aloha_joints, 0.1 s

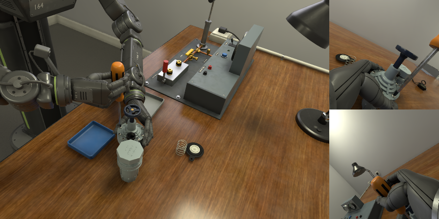R joints 70 71 -85 102 21 18 141, 564 -209 241, 12 99 -11, 99 -11 6, 8, tips 14 28 103, 19 50 104, 8 49 105, -8 37 48, -18 34 43. L joints 50 -3 -70 58 -1 -12 126, 601 -223 70, 8 -95 -31, -100 -8 -1, 71, tips 11 1 104, 18 -87 105, 3 -79 107, -11 -78 103, -23 -77 90. Torso joints 637. Camera 840 -581 566, -29 69 -67, 87 49 12
[0.869, -0.051, -1.225, 1.008, -0.016, -0.210, 2.203, 0.88, 0.011, 0.001, 0.104, 0.018, -0.087, 0.105, 0.003, -0.079, 0.107, -0.011, -0.078, 0.103, -0.023, -0.077, 0.090, 1.220, 1.247, -1.484, 1.772, 0.375, 0.313, 2.458, 0.10, 0.014, 0.028, 0.103, 0.019, 0.050, 0.104, 0.008, 0.049, 0.105, -0.008, 0.037, 0.048, -0.018, 0.034, 0.043, 0.637]

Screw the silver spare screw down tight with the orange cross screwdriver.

[0.873, -0.050, -1.232, 1.006, -0.005, -0.212, 2.207, 0.70, 0.013, -0.019, 0.105, 0.017, -0.079, 0.107, 0.003, -0.065, 0.105, -0.011, -0.077, 0.103, -0.023, -0.077, 0.090, 0.697, 1.207, -0.887, 1.918, 0.617, -0.004, 2.109, 0.00, 0.014, 0.055, 0.091, 0.018, 0.038, 0.100, 0.004, 0.035, 0.097, -0.008, 0.037, 0.047, -0.018, 0.035, 0.042, 0.637]
